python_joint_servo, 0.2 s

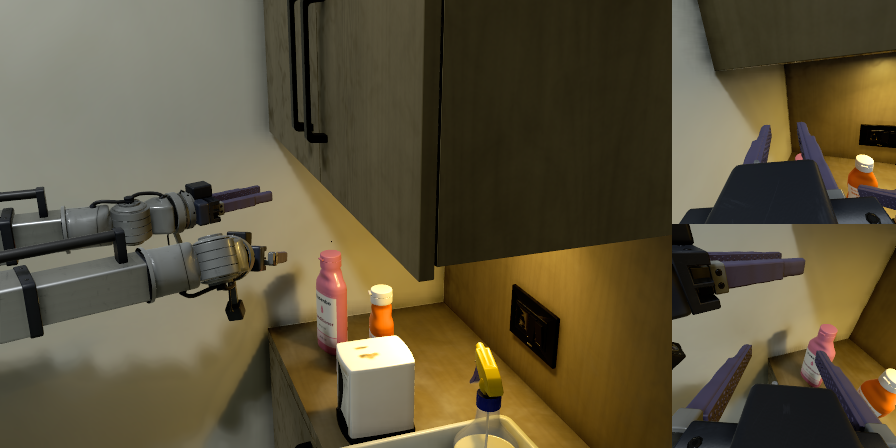R joints -14 96 123 64 -54 -74, 745 180 255, 39 85 -35, 91 -42 0, 80. L joints 2 39 55 -91 -17 91, 769 261 340, 95 32 0, 32 -95 0, 32. Torso joints 640. Camera 539 -1026 744, 26 90 -34, 96 -28 -2
right.servo_j([-0.241, 0.096, 0.123, 1.122, -0.946, -1.300])
right.gripper.move(0.080)
left.servo_j([0.028, 0.039, 0.055, -1.589, -0.302, 1.589])
left.gripper.move(0.032)
torso.move(0.640)

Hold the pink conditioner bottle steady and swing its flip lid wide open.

right.servo_j([-0.240, 0.096, 0.123, 1.120, -0.947, -1.299])
left.servo_j([0.026, 0.039, 0.055, -1.583, -0.304, 1.583])
torso.move(0.612)
